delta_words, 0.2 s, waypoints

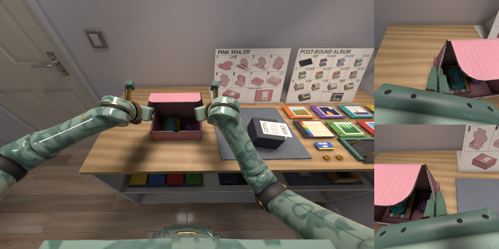R 72 366 407, -14 63 77, 96 -10 25, 2. L -168 363 401, 11 65 76, 97 11 -24, 2. Base. Head 0 49. Camera 1354, 0 75 66, 100 0 0

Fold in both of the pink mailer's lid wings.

R left 21 down 17 near 11 tipaway 9 cw 19 tipleft 10 close 2 L right 22 down 19 near 11 tipaway 10 ccw 20 tipright 10 close 2 B500499500
